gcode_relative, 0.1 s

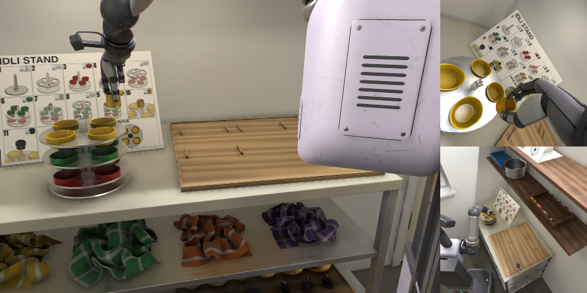R 552 -215 206, -1 -1 -100, 70 -72 0, 23, tips 12 22 104, 20 58 105, 4 57 105, -8 35 47. Base. Camera 91 471 384, 28 -89 -35, -95 -30 0

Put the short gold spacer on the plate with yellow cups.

G91 G1 X14.0 Y8.4 Z-2.8 A0.1 B0.1 C3.7 S8.6
